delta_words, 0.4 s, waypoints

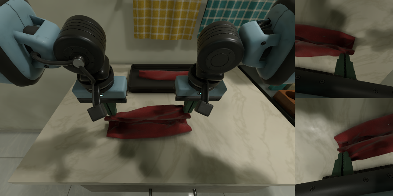R 128 303 257, 0 99 15, -100 0 1, 2. L -105 291 238, 0 99 15, -100 0 0, 2. Base. Head 0 45. Camera 1203, 0 71 71, 100 0 0

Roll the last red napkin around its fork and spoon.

R left 1 down 20 near 51 tipaway 3 close 2 L left 1 down 30 near 65 tipaway 3 close 2 B500500500
